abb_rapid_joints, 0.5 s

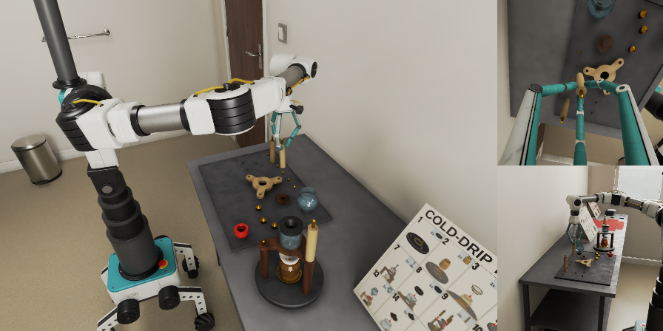R joints 105 33 -100 74 -81 88 54, 638 -131 930, 1 0 -100, -97 24 -1, 16, tips 0 -12 198, 13 8 199, -13 8 199. Torso joints 288. Base. Camera 230 -982 1497, 25 78 -57, 94 -34 -5
MoveAbsJ [105.0,33.0,-99.5,74.1,-81.3,88.0,54.4], vmax, fine, tool0;
g_MoveTo 15.8;
Set_thumb [0.0,-12.2,198.4];
Set_index [13.1,7.8,198.9];
Set_middle [-13.3,7.8,198.8];
Set_torso [288.3];
Set_base [0.0,0.0,0.0];

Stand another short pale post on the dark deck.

MoveAbsJ [110.2,51.5,-98.0,89.0,-80.9,94.0,51.3], vmax, fine, tool0;
g_MoveTo 1.0;
Set_thumb [0.0,3.0,192.8];
Set_index [-7.6,-4.1,190.1];
Set_middle [8.3,-4.8,189.3];
